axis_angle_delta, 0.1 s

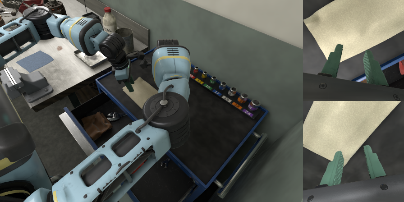R 580 -48 202, -1 0 -100, 65 76 0, 37. L 498 70 203, 19 -15 -97, -67 -74 -1, 38. Base. Camera 188 -381 761, 44 45 -78, 73 -69 1

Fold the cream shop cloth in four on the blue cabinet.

right position: -0.2 1.1 -0.2; rotation: 0.00 -0.04 1.00 7.0
left position: -1.2 -1.1 -0.1; rotation: -0.09 -0.07 0.99 7.5; gripper: 3.6
base: 0.0 0.0 0.0
